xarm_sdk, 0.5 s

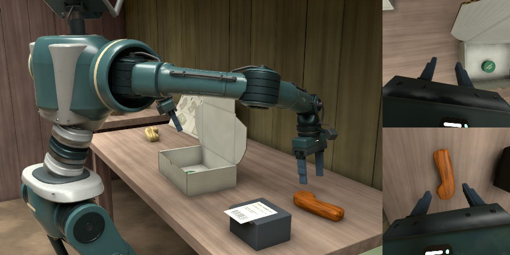R 507 -452 108, 1 -13 -99, -100 -3 -1, 76. L 494 151 147, 35 -21 -91, -53 -85 0, 46. Base. Camera -479 -1074 543, 63 74 -25, 76 -65 -1
right.set_servo_cartesian([507.5, -452.4, 107.8, -179.7, -7.5, -88.5])
right.set_gripper_position(587)
left.set_servo_cartesian([493.9, 151.1, 146.8, -179.8, -23.9, -31.8])
left.set_gripper_position(356)
base.move(0.0, 0.0, 0.0)

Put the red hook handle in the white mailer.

right.set_servo_cartesian([506.2, -467.4, 78.6, -179.7, -7.5, -88.4])
left.set_servo_cartesian([494.0, 150.9, 146.6, -179.8, -23.8, -31.8])
base.move(0.1, 0.0, 0.0)
